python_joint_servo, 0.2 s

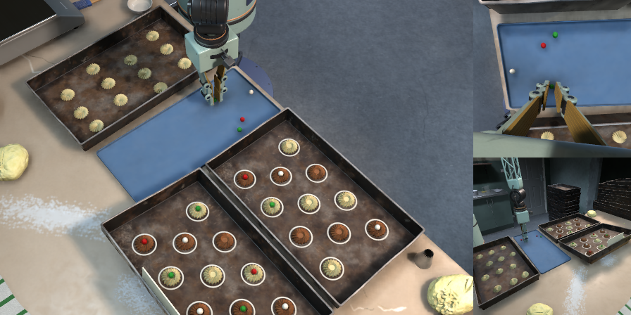R joints 75 42 134 1 4 -33, 174 -521 902, 0 0 -100, -67 -74 0, 17. Torso joints 222. Base. Camera 534 -1454 2111, -16 52 -84, 95 31 1
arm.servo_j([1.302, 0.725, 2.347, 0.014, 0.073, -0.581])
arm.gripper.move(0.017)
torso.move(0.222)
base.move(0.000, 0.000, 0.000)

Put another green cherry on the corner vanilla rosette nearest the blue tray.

arm.gripper.move(0.012)
